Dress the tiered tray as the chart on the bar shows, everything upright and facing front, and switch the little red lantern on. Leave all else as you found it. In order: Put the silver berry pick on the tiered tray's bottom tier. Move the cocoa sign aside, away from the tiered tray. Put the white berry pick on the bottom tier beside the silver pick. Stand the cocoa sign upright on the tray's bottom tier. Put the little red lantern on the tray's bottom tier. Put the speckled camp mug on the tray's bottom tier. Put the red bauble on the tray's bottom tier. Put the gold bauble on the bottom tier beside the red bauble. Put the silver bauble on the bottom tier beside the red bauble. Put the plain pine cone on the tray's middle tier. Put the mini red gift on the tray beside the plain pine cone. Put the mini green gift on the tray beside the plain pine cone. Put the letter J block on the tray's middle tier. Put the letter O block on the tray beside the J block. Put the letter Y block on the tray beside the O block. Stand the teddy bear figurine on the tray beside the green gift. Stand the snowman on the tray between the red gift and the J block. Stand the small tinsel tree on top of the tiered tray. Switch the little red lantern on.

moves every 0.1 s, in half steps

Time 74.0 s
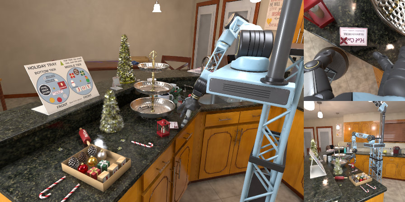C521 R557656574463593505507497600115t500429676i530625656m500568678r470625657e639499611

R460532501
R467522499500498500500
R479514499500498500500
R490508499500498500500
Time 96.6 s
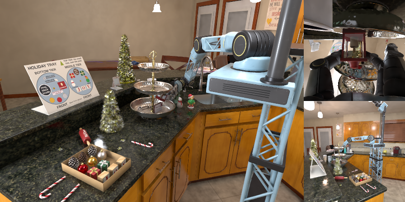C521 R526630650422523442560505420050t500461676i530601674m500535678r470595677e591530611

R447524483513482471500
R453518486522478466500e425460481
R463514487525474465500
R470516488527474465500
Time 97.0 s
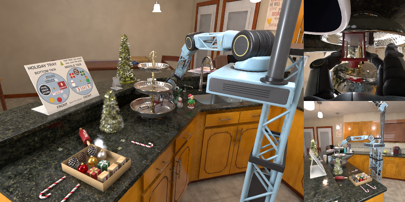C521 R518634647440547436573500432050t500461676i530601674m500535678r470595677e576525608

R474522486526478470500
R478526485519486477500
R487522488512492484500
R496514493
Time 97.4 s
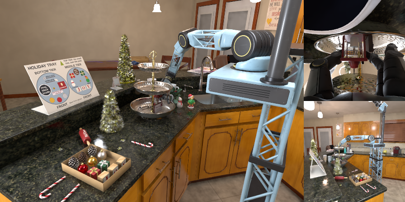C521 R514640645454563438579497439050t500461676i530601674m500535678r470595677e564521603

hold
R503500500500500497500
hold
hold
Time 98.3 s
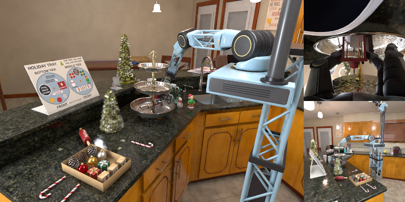C521 R514640645455564438579496439050t500462676i530601674m500535678r470595677e563521602

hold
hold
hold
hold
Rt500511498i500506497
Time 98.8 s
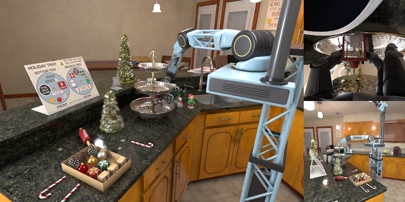C521 R514640645455564438579496439050t500461676i530601674m500535678r470595677e563520602

Rt500505499i500503498m500491498
Rt500500499i500499500m500500501
Rt500499500i500496502m500501500
Ri500495503
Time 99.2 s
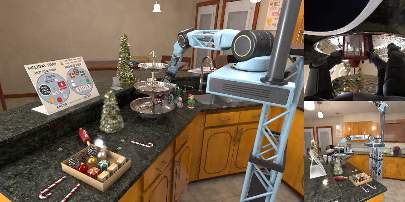C521 R514640645455564438579496439054t500460676i530601674m500537679r470595677e563520602

Rt500499500i500497502m500500499
Rt500498500i500500501m500501500r500504498
Rt500494500i500507496m500505500r500509496
Rt500491500i500513492m500509500r500517491
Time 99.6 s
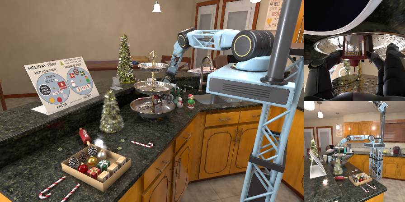C521 R514640645455564438579496439060t500457676i530603673m500540678r470601674e563520602

Rt500494500i500517488r500516490
Ri500513491m500504500r500513491
Rr500511491
Ri500506495r500511491
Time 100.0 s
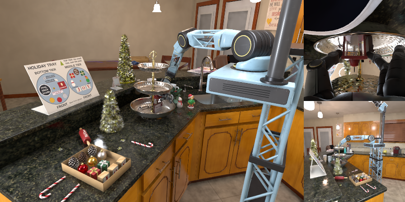C521 R514640645455564438579496439070t500452676i530617664m500546678r470618663e563520602

Ri500507494
Ri500507494r500505496
hold
hold
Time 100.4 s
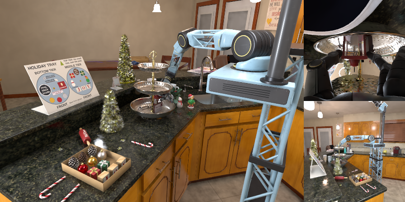C521 R514640645455564438579496439070t500452676i530624657m500546678r470625657e563520602

R506504506498508493500
R512508514497516483500
R516506518497516483500
R519502518498514487500
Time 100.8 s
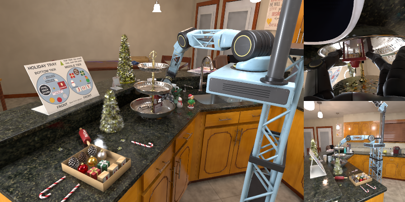C521 R516641647455566440573488433070t500452676i530624657m500546678r470625657e562520602

R524494518498512490500
R527486518498508493500
R532476516498506496500
R534470516500504500500t500499500m500501500
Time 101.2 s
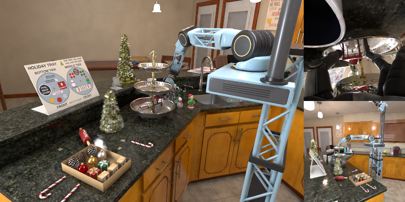C521 R523638651455568442567484428070t500452676i530625657m500546678r470625657e564518603

R536468517502504504500
R533472518503504506500t500498500
R527476521502504507500t500496500m500503500
R523482519502506507500t500498500m500501500
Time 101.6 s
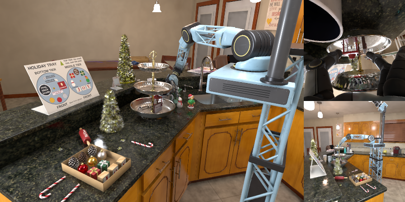C521 R529632655450567445566488426074t500450676i530625657m500547678r470625657e569512605

R520486519502506507500t500496500m500504500
R519486521504508507500t500499500m500502500
R518488522504510507500t500495500m500505500
R516490521503510508500t500499500m500501500
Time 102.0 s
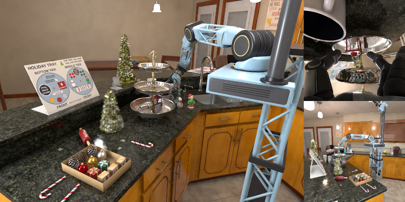C521 R533630660443566450561493421080t500447676i530625657m500551678r470625657e574510606

R516492521503510508500t500495500m500504500
R515494522504512507500t500498500m500501500
R513496524504514507500t500495500m500505500
R512500522504514507500t500499500m500501500
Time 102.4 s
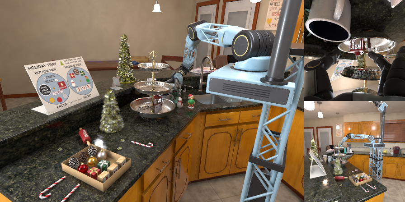C521 R535629665436564457554498416086t500444676i530625657m500554678r470625657e578508608

R512502522504514507500t500496500m500504500
R509500522504516507500t500498500m500501500
R508502521506516506500t500495500m500505500
R508504521506516506500t500499500m500501500
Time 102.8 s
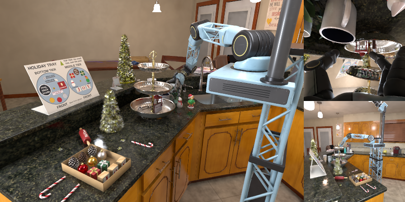C521 R537629669429562466545503411092t500441676i530625657m500557678r470625657e583507609

R505506521506516506500t500496500m500504500
R503508520506516506500t500498500m500501500
R502510518504518504500t500495500m500505500e520494505
R500512520504518504500t500493500m500507500
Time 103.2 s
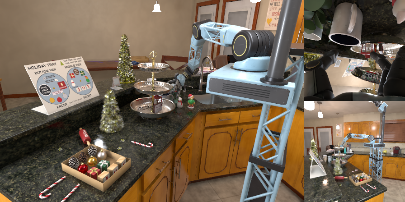C521 R537631673424560476536507407097t500439676i530625657m500559678r470625657e586506610

R499516521504520504500t500490500m500510500
R498522520504520504500t500491500m500508500
R499516513503514503500
R500506506t500497500
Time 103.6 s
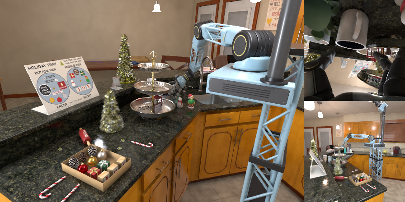C521 R537635678420559487524510403116t500429676i530625657m500569678r470625657e589507611

R500498500503502500500
hold
hold
hold
R501500501
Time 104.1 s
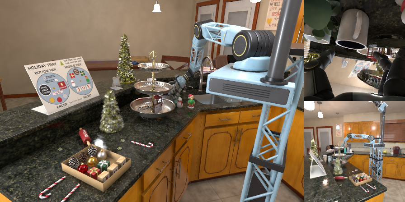C521 R537635678420559488523512403117t500428676i530625657m500569678r470625657e589506611

hold
R500502500500502500500
R499512501503508503500
R494522506506514503500
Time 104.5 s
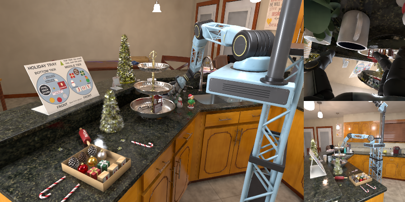C521 R537636678419558492519513403117t500428676i530625657m500569678r470625657e589507611

R486530506503516503500
R476534508497514503500
R476532505493510502500
R480528503490508502500
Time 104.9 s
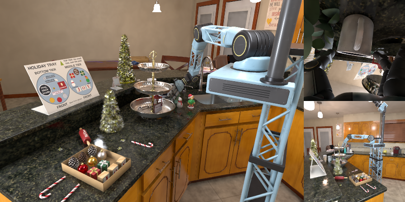C521 R533642680418557497511511401117t500428676i530625657m500569678r470625657e589511611

R483522503493508502500
R486520500494506500500
R490512499497504500500
hold
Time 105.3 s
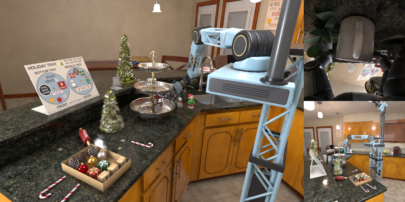C521 R530646680417556498507507400117t500428676i530625657m500569678r470625657e588516611

hold
Rt500503500m500499500
Rt500507500m500496500
Rt500510500m500492500
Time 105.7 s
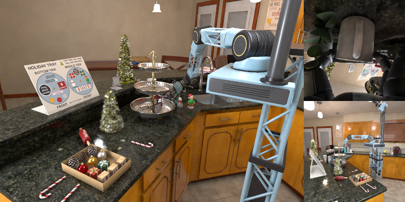C521 R530646680417556498507507400114t500431676i530625657m500568678r470625657e588515611

Rt500510500m500490500
Rt500508500m500489500
Rt500502500m500501500
Ri500499501m500490500r500497502
Rt500509501i500495504m500477499r500493506
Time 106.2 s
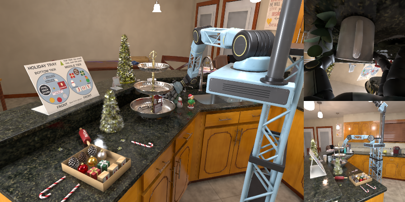C521 R530646680417556498507507400101t500437676i530625657m500562678r470624658e588515611

Rt500516500i500491507m500467497r500493506
R500500500t500517500i500492507m500470497r500492506
Rt500522499i500492506m500467496r500492506
R504496498500498500500i500492506r500492506
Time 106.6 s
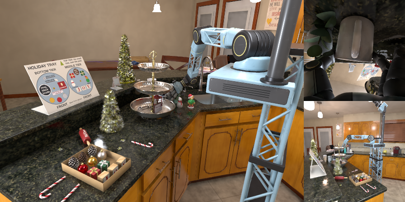C521 R530646680417556498507507401097t500437676i530615665m500558678r470614665e588515611

R508488497500494500500t500522499i500492505m500467496r500492505
R514480494500492500500i500492505r500492505
R517472494500490500500i500492505r500492505
R521470492499490499500i500492504r500492505
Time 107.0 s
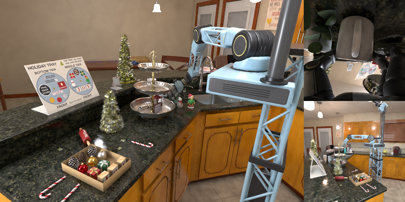C521 R533643679418557494512507401097t500438676i530605671m500558678r470605671e589513611

R520470494499490499500
R514480497i500496502
Ri500495502
hold
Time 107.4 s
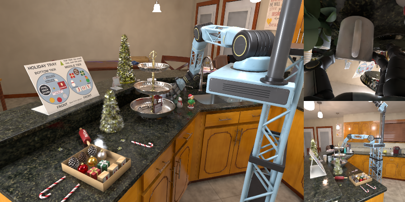C521 R536639678418557490516507402097t500438676i530599675m500558678r470599675e589511611

hold
R513474498
R528448494500498500500
R545418485501502501500e522414494
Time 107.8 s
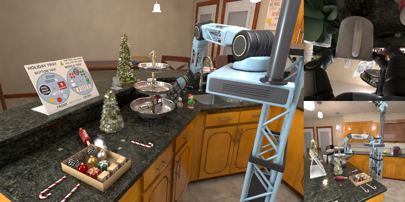C521 R537636678418557490516507402097t500438676i530595676m500558678r470599675e590506611

R553408473500506503500e529398489
R558408462500512503500e531386482
R564422450501516501500e531390477
R564440439501522501500e533398474
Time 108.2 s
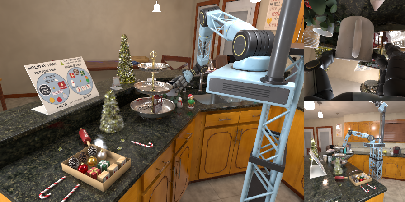C521 R550617671417556498507508401097t500438676i530595676m500558678r470599675e596484607

R563456431500526500500e533408471
R562476418499532499500
R557492405499536499500
R550510393497542500500
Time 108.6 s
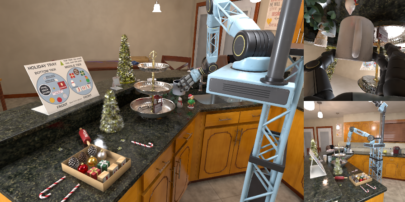C521 R562612655419556518484509402097t500438676i530595676m500558678r470599675e603466601

R544522387497546500500
R533534387497546500500e527496501
R523542392499546501500e520522514
R514548395500546503500e502550524
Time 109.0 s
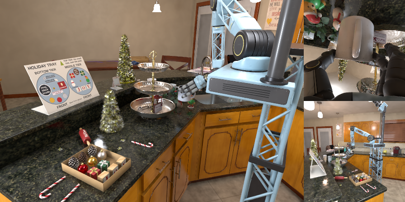C521 R570617636428556541456508411097t500438676i530595676m500558678r470599675e608465601

R506552401503546503500e485578533
R501552407504546504500e480602539
R494550414507544504500e474620539
R488546422510542504500e450630532
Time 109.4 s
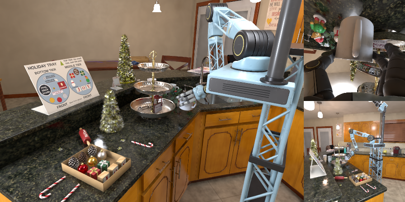C521 R572628616444554563429509430097t500438676i530595676m500558678r470599675e604484609

R481540430511540503500e424634519
R476534433511538503500e430632510
R474524434511536503500e439620503
R473514438510534501500
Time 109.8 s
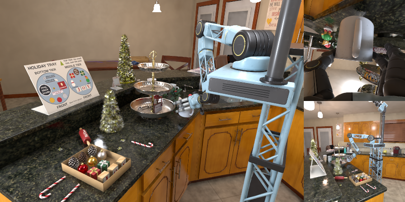C521 R569635602464548580412512453097t500438676i530595676m500558678r470599675e591510611

R469506440507532498500
R463500440503530500500
R459494436500530500500e457558490
R450486431494528500500e422528475
